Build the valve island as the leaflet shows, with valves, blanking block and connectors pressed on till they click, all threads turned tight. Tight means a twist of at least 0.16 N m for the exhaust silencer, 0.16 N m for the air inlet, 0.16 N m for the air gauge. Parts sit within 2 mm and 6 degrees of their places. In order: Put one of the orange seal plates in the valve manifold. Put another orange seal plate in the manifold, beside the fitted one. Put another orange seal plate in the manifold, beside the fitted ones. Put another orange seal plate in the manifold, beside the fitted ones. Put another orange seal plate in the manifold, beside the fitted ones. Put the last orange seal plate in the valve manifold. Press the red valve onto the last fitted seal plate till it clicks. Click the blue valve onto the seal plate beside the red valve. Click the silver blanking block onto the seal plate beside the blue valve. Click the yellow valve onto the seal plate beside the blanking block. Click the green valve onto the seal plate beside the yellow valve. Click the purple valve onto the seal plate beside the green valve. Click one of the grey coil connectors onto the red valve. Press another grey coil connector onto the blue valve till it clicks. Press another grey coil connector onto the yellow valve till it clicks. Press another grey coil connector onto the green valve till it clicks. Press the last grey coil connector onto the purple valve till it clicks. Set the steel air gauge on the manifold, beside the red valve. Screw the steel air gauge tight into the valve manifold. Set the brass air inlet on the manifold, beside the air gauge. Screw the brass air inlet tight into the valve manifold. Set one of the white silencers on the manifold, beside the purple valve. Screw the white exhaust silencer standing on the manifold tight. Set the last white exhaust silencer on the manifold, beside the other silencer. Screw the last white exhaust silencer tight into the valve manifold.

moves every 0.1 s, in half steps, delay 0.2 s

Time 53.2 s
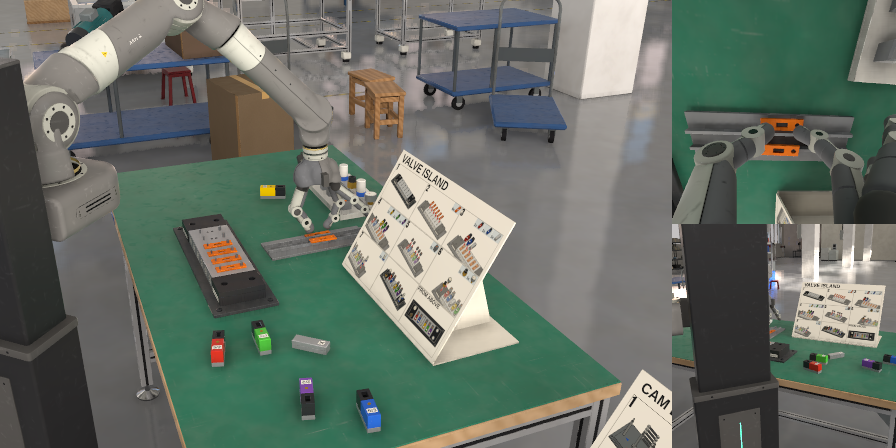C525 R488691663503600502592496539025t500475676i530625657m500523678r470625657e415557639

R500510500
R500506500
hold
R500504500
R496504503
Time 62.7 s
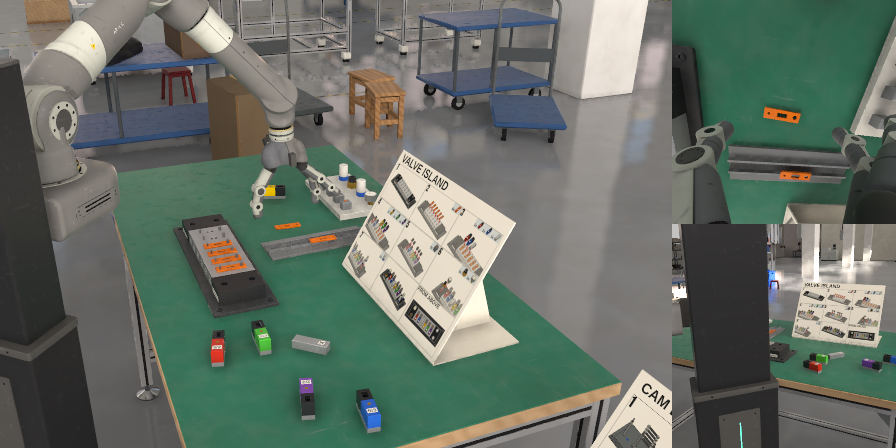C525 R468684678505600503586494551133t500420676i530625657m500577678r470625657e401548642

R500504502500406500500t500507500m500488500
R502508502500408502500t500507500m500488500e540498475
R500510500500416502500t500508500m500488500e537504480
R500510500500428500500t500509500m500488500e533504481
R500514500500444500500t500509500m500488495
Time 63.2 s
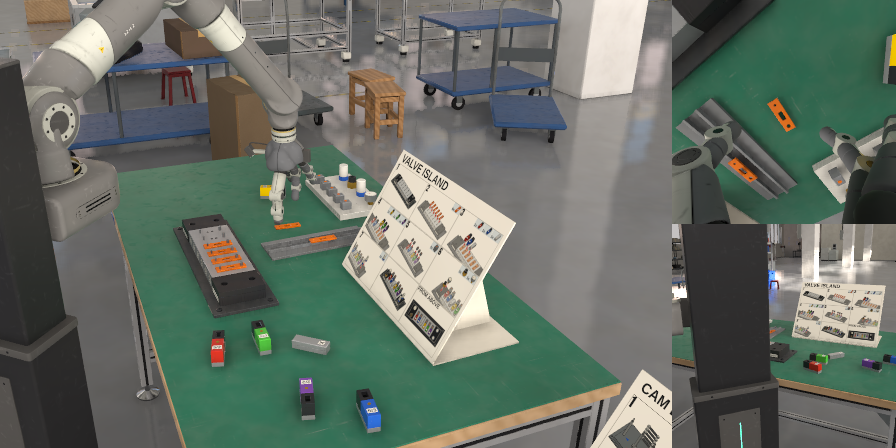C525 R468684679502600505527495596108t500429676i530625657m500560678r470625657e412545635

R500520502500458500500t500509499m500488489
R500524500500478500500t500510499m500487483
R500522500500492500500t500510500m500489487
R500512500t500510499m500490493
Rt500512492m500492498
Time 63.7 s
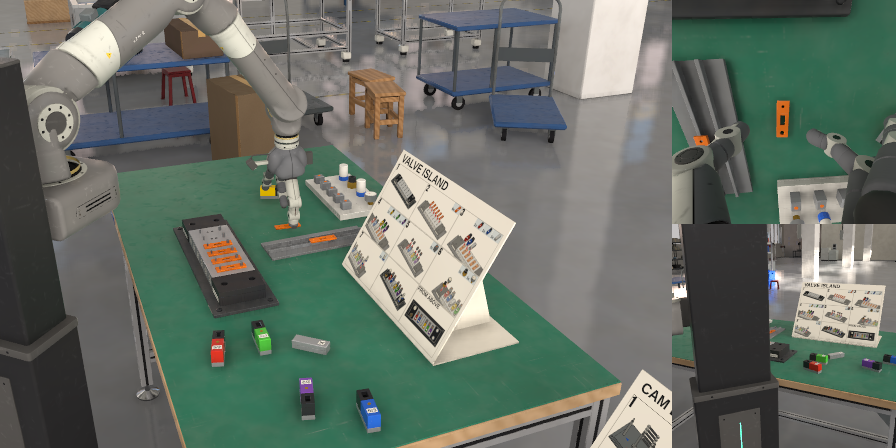C525 R468689679499600505471495595076t500441676i530625657m500540670r470625657e418548632

Rt500512488
Rt500512484
Rt500511488
Rt500509493m500499500
Rt500507498
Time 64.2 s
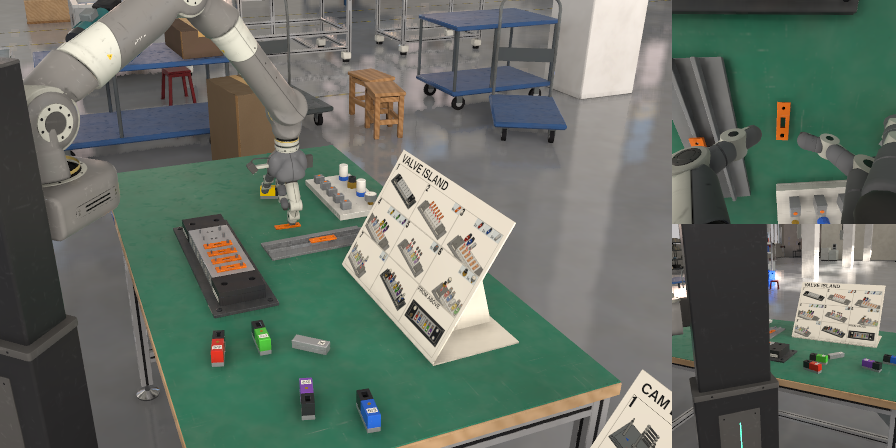C525 R468691679499600505469495595042t500461665i530625657m500526660r470625657e419549632

Rt500503502
Rt500495504i500498502m500496499r500498502
Rt500502500i500500501m500499500r500501500
Rm500501500
hold
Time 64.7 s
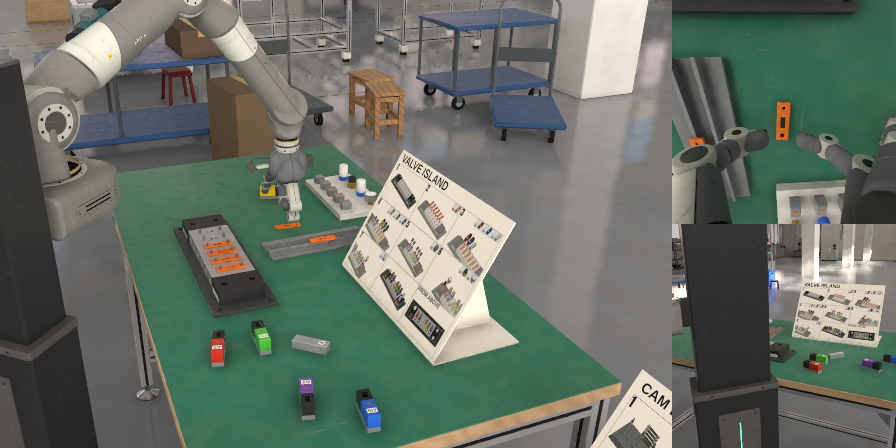C525 R468691679499600505469495595033t500470658i530625657m500526660r470625657e419549632

hold
Ri500501499
Rt500501500
hold
Ri500502498
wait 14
R498512500
R498524500
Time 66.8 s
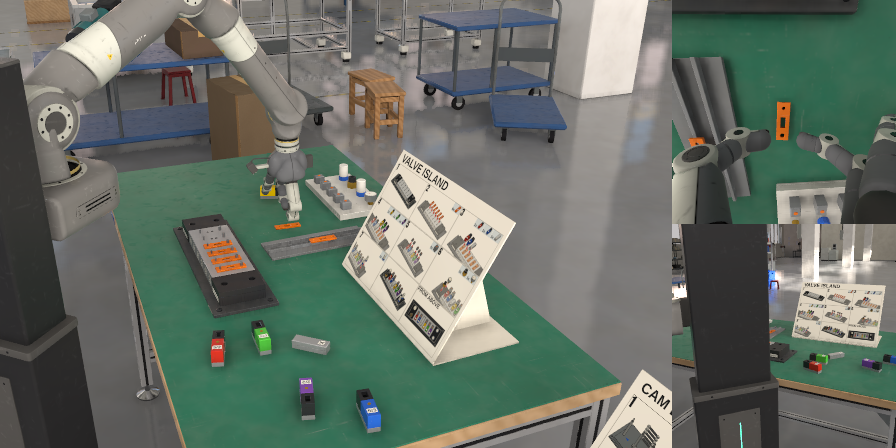C525 R468691679499600505469495595031t500472658i530623659m500526660r470624657e419549632

R498532500
R500530500
R500526498
R500518500
R500510500
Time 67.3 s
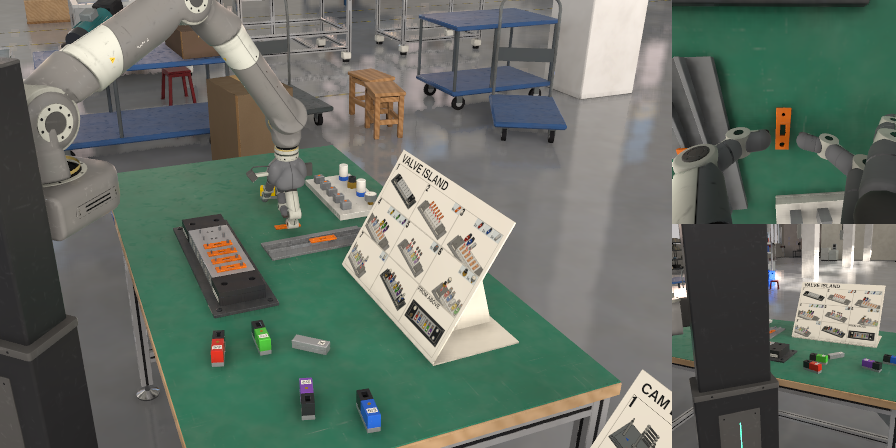C525 R468696679498600505469495595031t500472658i530623659m500526660r470624657e421553634

hold
hold
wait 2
R500502500
hold
R500502500
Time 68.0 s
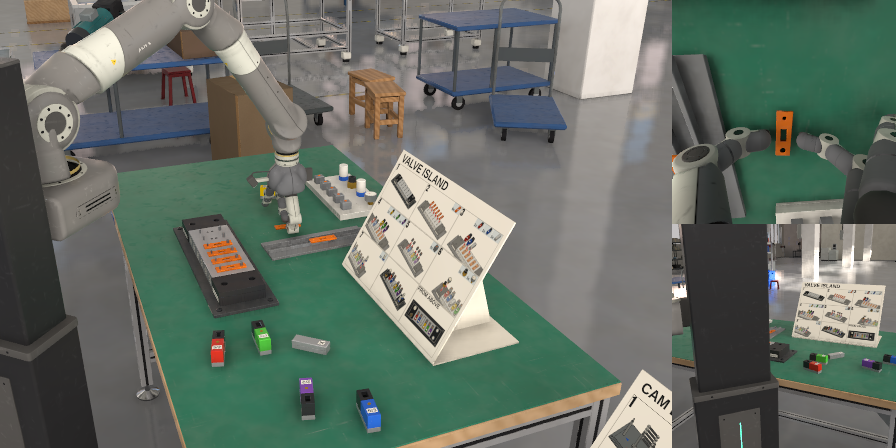C525 R468700679499600505469495595031t500472658i530623659m500526660r470624657e421555634

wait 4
Rt500505500i500502498m500495500
hold
Rm500495500
Rt500503500m500495500
Rt500503500m500495500
Rm500495500
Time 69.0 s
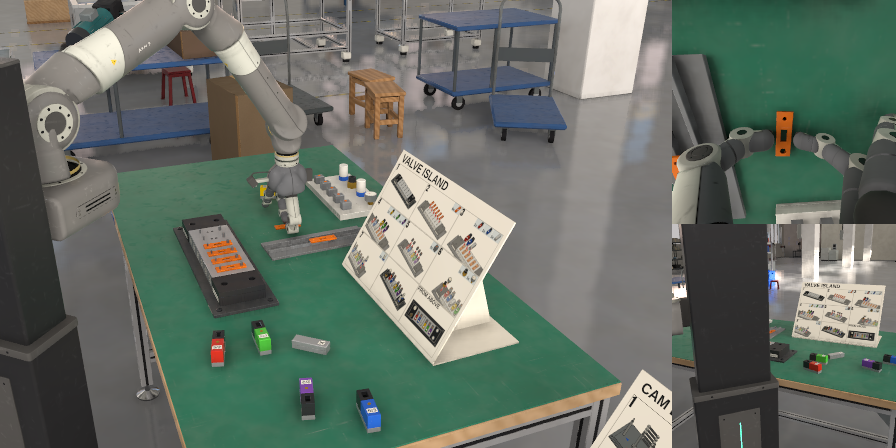C525 R468700679499600505469495595023t500476658i530622659m500522660r470624657e421555634

Rt500503500m500495500
Rt500504500m500495500
Rt500504500m500495500
Rt500500499m500498499r500500499
Rt500502498i500499501m500495497r500497503
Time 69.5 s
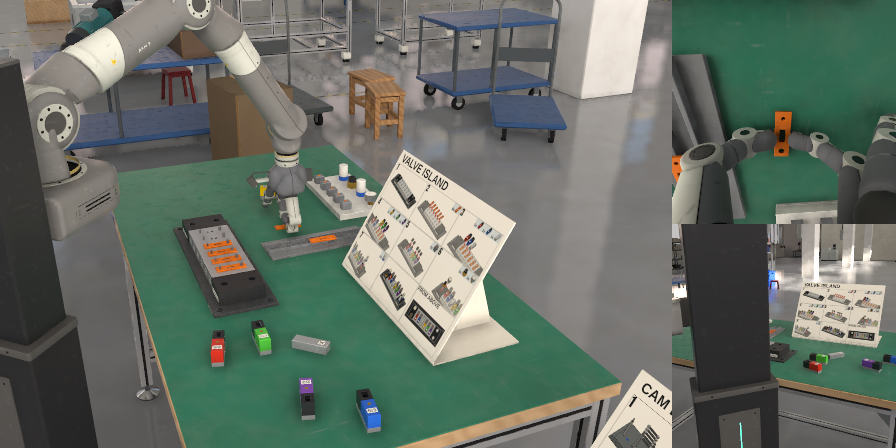C525 R468700679499600505469495595013t500479658i530622659m500515660r470624657e421555634

R500498500i500495504r500493506
R500490500500498502500t500504498i500493506m500494497r500493506
R500484500i500493505r500493505
R500482500i500493505r500494504
R498482500
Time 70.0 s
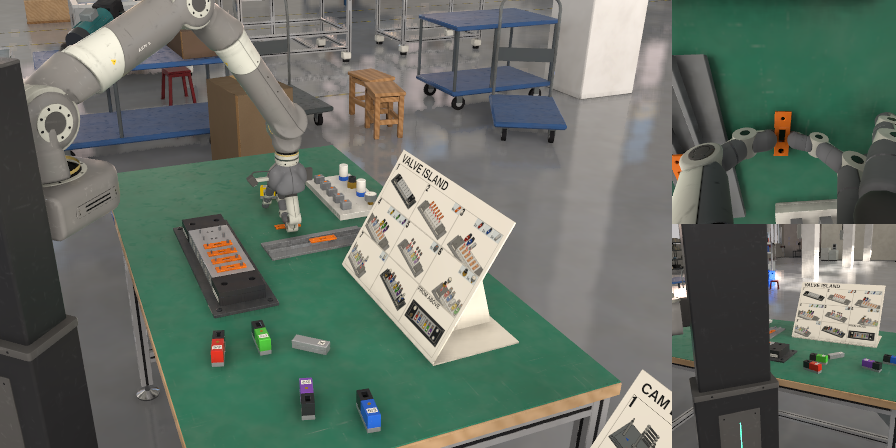C525 R468699679498600505469495595012t500479658i530618663m500515660r470618663e422555634

R500482500i500493504r500501499
R500486500
R500494500i500494503
Ri500494503
R500500500
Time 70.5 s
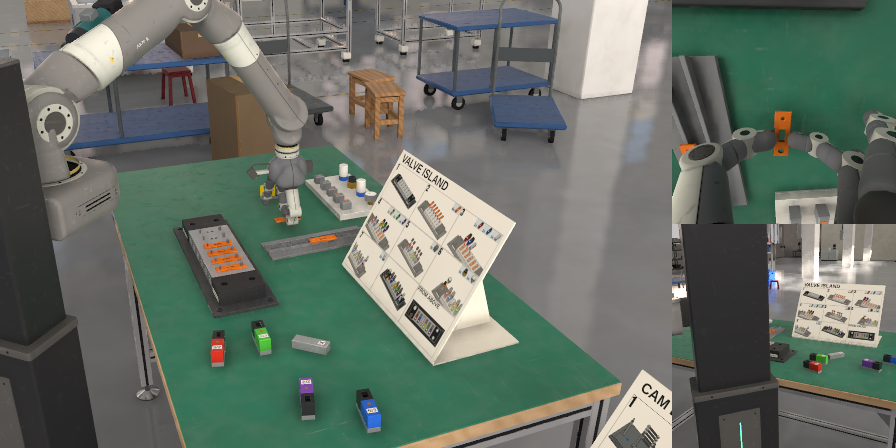C525 R468694679498600505468494595012t500479658i530607670m500515660r470606671e421551632

hold
R495492495
R487476488
R473466477500500498500
R453464461500498498500
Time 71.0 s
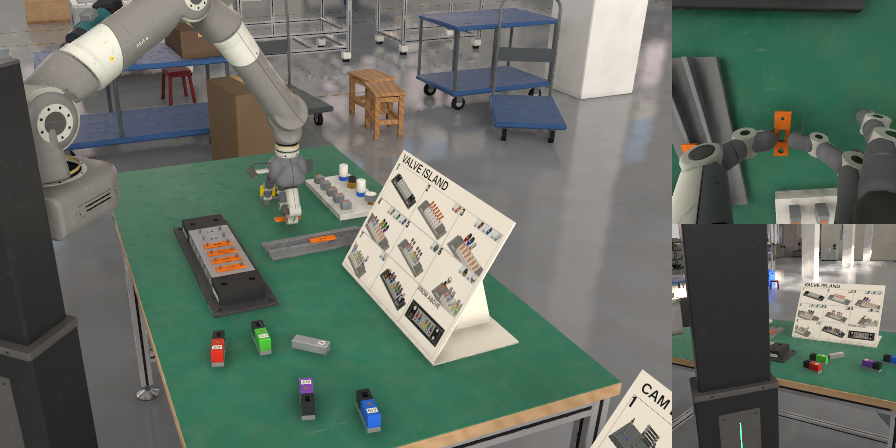C525 R468694679498600505468495595012t500479658i530601673m500515660r470606671e420550632

R435466444
R427466434498498500500
R422468429498496500500
R417474427
R420480429498496502500
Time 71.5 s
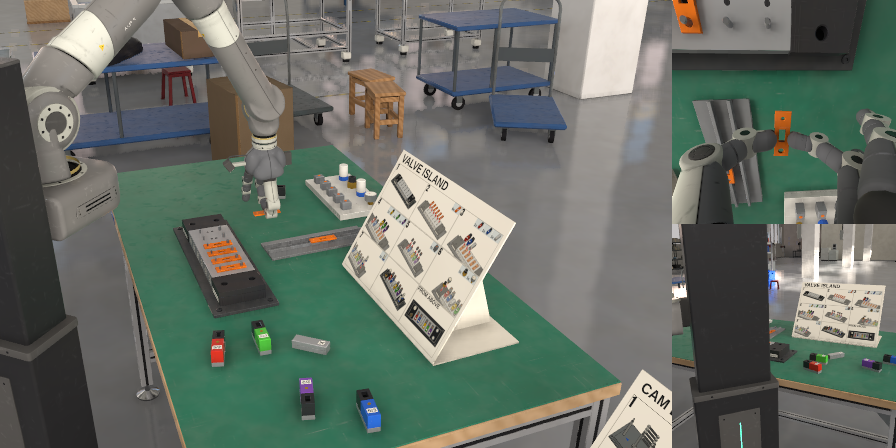C525 R454684666499600505467495594012t500479658i530601673m500515660r470606671e413534625

R427486434
R437492442
R445496452498498500500
R460506465
R475522477
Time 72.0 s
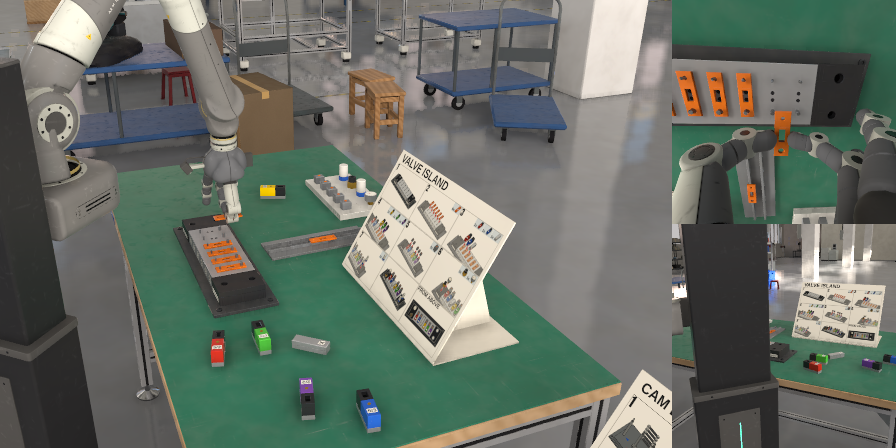C525 R435679649499600505464495593012t500479658i530601673m500515660r470606671e405520615

R487530488
R495526497500500502500
R498518500
hold
hold
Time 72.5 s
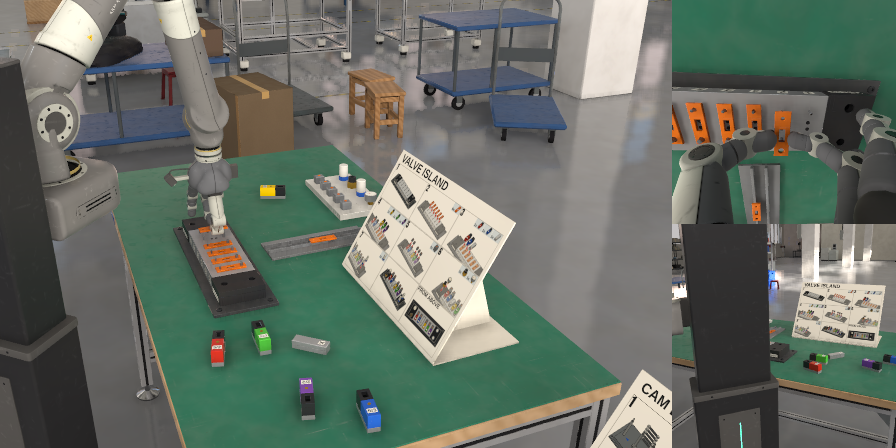C525 R426684642498600504464495593012t500479658i530601673m500515660r470606671e407522615

hold
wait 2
R502500500
R502502500500498500500
R502504500
R500508500
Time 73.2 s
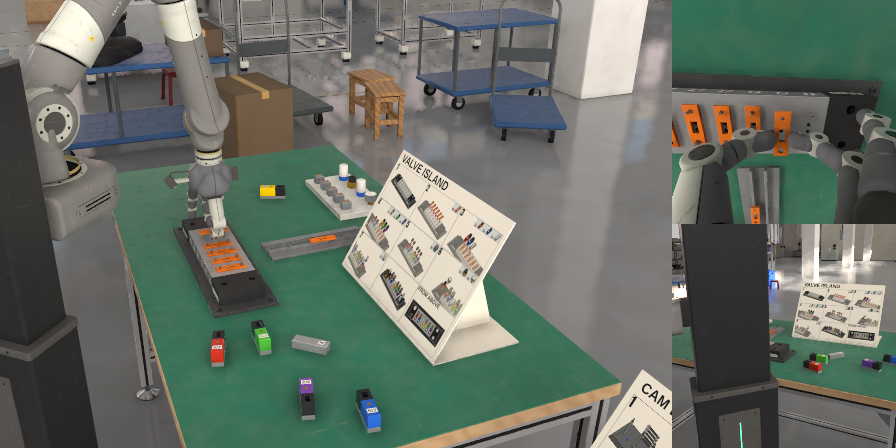C525 R426685642498600505464495593012t500479658i530601673m500515660r470606671e408522616

R500510500
R500510500t500503499i500499501
R500508500t500501499m500498499r500502499
Rt500499500i500500499m500501500r500501500
Rt500498500i500500499m500502500
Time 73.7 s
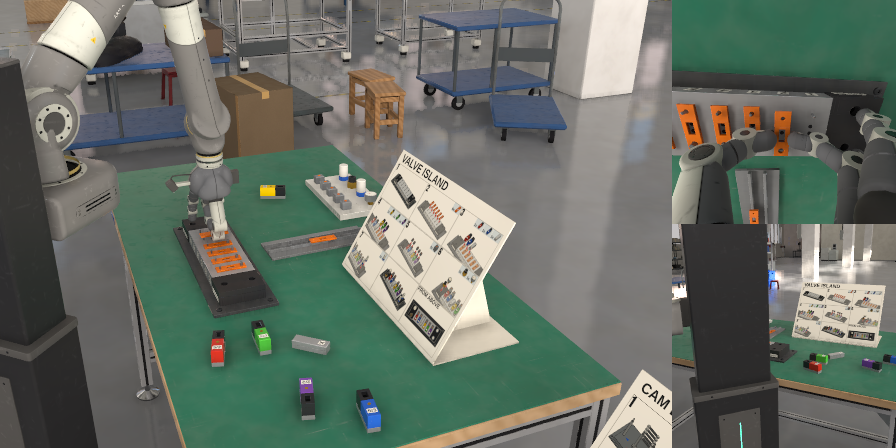C525 R427687642498600505463495593012t500479658i530601673m500515660r470606671e409524617

Rt500496500m500504500
Rt500492500i500510495m500511500r500508495
Rt500495500i500516491r500513491
Ri500514491r500512491
Ri500513490r500509493
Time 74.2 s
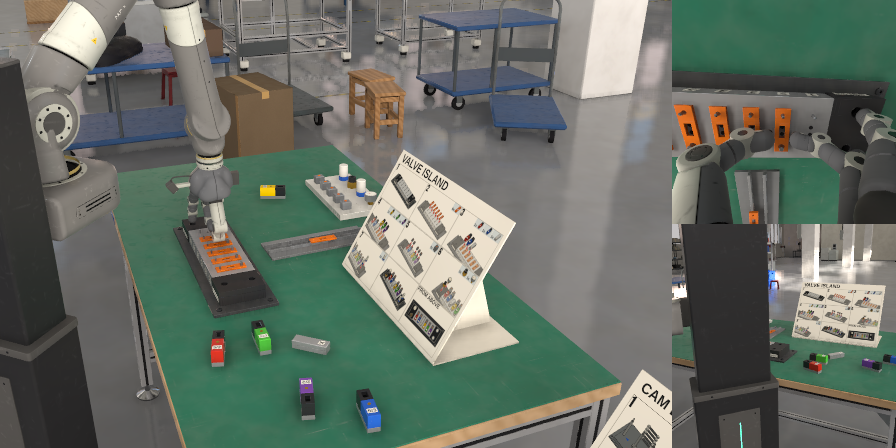C525 R427688642498600505463495593021t500475658i530603672m500519660r470608670e410525617

R500498500i500510492
R502482500r500505496
R506464501r500504496
R525462503e479478486
R551470508i500501499r500503497e494492491
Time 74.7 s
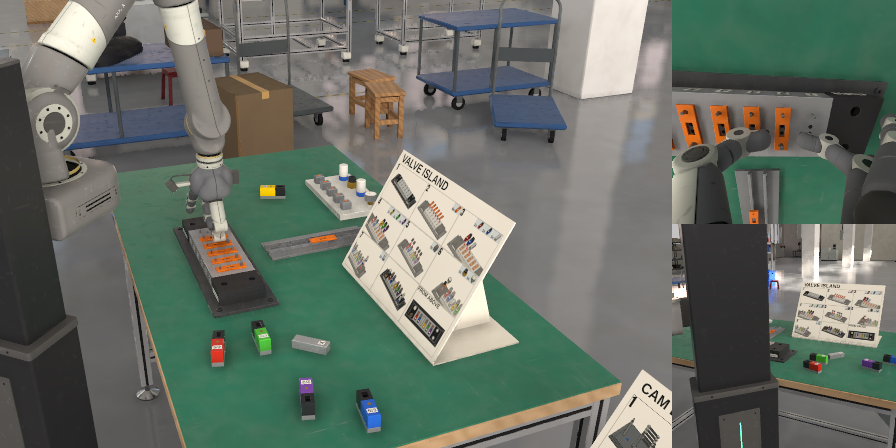C525 R427686642498600505463495593031t500472658i530623658m500526660r470622660e409523616

R583484515r500503497
R608494518
R621500520
R625504519r500503497
R625510519
